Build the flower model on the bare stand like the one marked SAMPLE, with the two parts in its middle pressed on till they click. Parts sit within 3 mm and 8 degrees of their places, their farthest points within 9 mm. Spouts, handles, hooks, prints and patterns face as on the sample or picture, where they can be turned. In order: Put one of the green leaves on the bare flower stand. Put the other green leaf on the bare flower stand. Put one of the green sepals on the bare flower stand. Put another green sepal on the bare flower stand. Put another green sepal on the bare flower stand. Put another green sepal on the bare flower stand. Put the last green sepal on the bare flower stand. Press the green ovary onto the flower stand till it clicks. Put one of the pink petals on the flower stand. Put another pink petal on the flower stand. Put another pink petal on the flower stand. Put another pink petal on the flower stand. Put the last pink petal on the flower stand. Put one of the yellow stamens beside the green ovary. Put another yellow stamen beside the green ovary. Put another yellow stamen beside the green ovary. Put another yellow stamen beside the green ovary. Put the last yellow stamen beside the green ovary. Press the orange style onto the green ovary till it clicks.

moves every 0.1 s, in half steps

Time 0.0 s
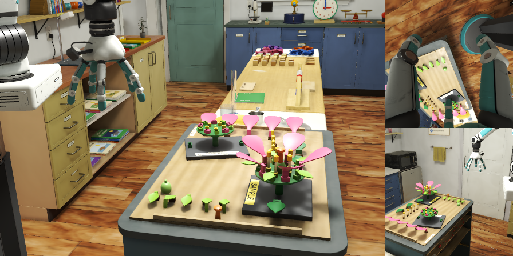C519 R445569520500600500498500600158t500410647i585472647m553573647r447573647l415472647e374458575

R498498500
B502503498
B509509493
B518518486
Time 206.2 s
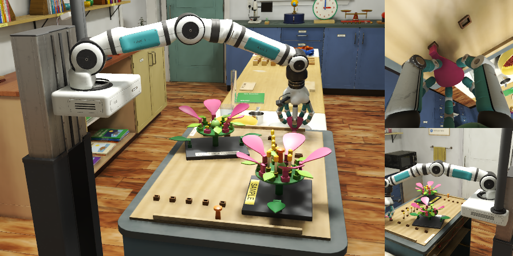C519 R596636663507597525523474594059t500464646i537488647m523531646r478530647l463488646e495543638

R496482498t500499500
R496476500500502500500
R494468499500508500500
R487450495500524500500m499499499
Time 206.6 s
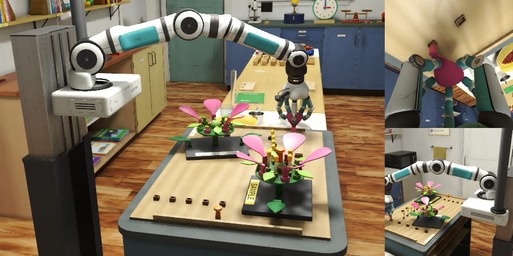C519 R595630663508597525527474593058t500463646i537488646m522530647r478530646l463488646e494539638

R479430490500542500500
R470406487500560500500
R464390486502574500500
R462382484502580500500
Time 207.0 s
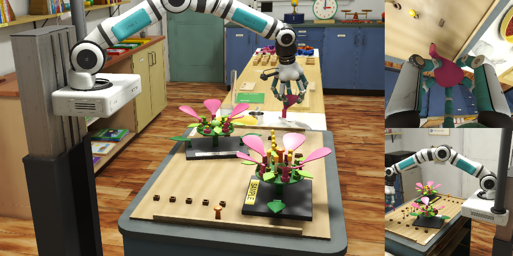C519 R590610660519596519567473569058t500463646i536488646m522530646r478530646l463488646e484517637

R458384480500584500500
R445410474500584500500
R430440465500584500500
R415470457500582500500
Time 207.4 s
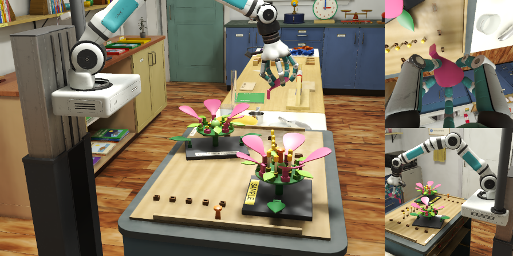C519 R577593654527596504595472517058t500463646i536488646m522530646r478530646l464488646e468497637

R406490452500582500500
R400502450500580500500
R400504450500580500500
R400504448500580498500
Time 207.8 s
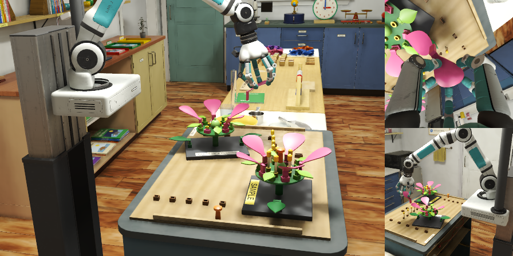C519 R556594643526596488588471461058t500463646i536488646m522530646r478530646l464488646e453486636

R398504447500582500500
R396504445500586500500
R393504443498590500500
R389504441498592500500
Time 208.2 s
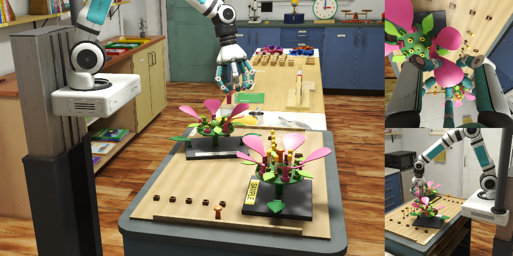C519 R534595630515595474547470417058t500463646i536488646m522530646r478530646l464488646e441480634

R389504439498592500500
R389506439498592502500
R397516443500592502500
R410530447500590502500
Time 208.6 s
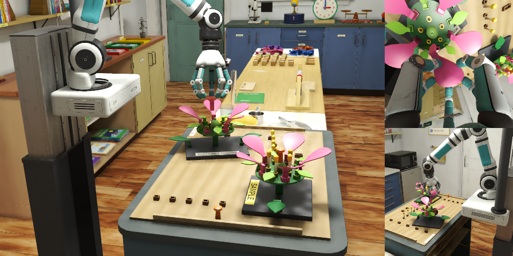C519 R511598618496595471484470406058t500463646i536488646m522530646r478530646l464488646e432477631

R435550459498580502500
R461564472498564502500
R482556486498540500500
R493536493500518500500
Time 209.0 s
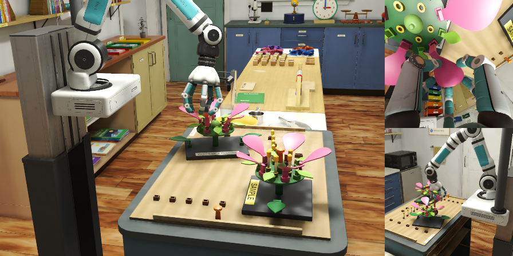C519 R503610613483595474448469420058t500463646i536488646m522530646r478530646l464488646e439479629

R496516496
hold
hold
hold
hold
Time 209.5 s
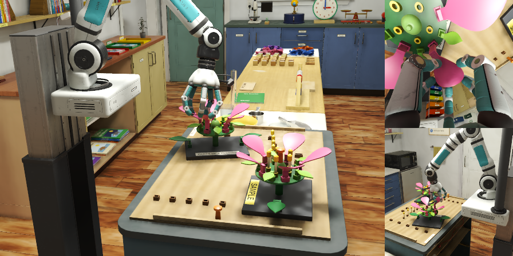C519 R503611613483595474448469420058t500463646i536488646m522530646r478530646l464488646e441480629

R498500498500498500500
R498502496498496502500
R498504496
R498506498
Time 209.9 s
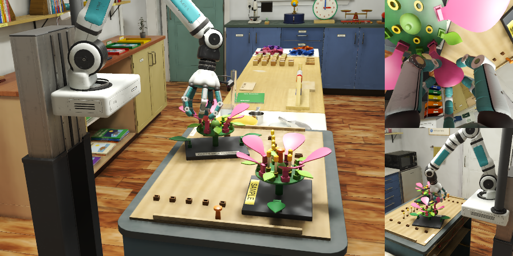C519 R503612612482595473450468420058t500463646i536488646m522530646r478530646l464488646e442480629

R496506498
R496504498
hold
R498500498
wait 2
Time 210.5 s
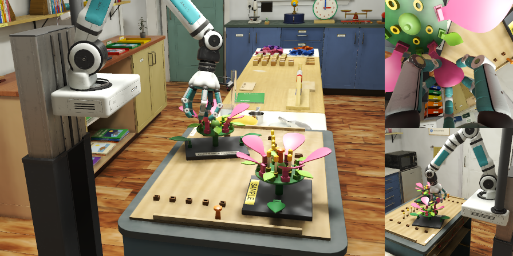C519 R503613612482595473450468420059t500463646i536488646m522530646r478530646l464488646e443481629

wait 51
R498500498
R498506498
R498512498
R498512498
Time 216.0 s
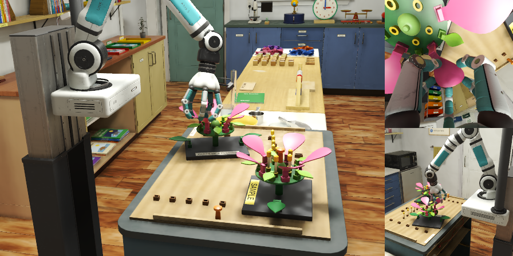C519 R503614612482595473449468420059t500463646i536488646m522531646r478530646l464488646e444481629

R498510498
hold
hold
R496502500
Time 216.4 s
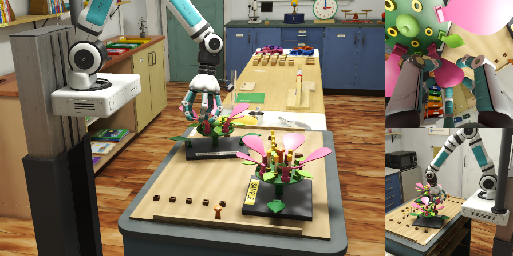C519 R503616612483595473449468420059t500463646i536489646m523531646r478531646l464488646e445481629

hold
hold
Rt500498500i500499500m500499500r499500500l499500500
R498502498t500494500i504498500m502503500r497503500l496498500
Rt500492500i507497500m504505500r495506500l493498500
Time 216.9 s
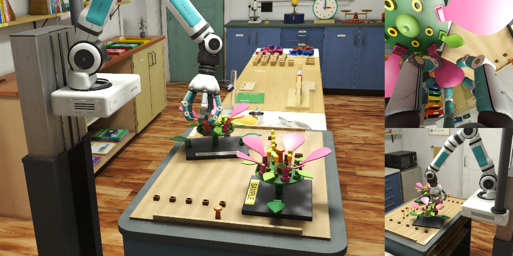C519 R503616613483595473449468420062t500461646i537488646m523532646r477532647l463488646e445482629

R498502498502500498500t500492500m504505500
R500502500513500491500
R500504502523500486500t500498500
R498502500519500488500
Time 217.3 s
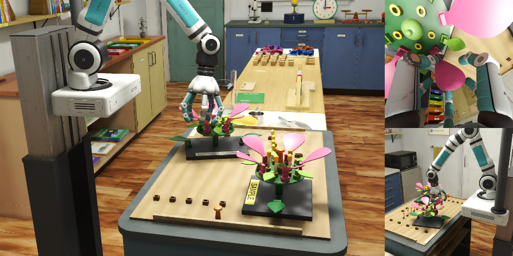C519 R503617613488598482448478418075t500454646i543486646m527537646r473537647l457486646e442481628

hold
hold
hold
R498504498
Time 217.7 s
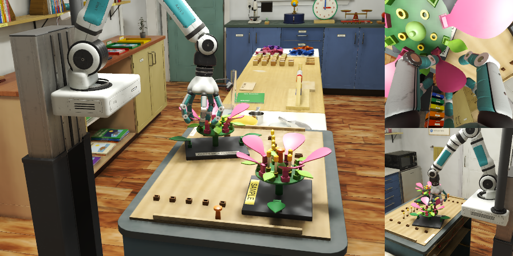C519 R504617613490598485447482417076t500454646i543486646m527537646r473537647l457486646e441480627

R498508498
R498510498
R498510500
R498508500t500500501i500500501l500499501
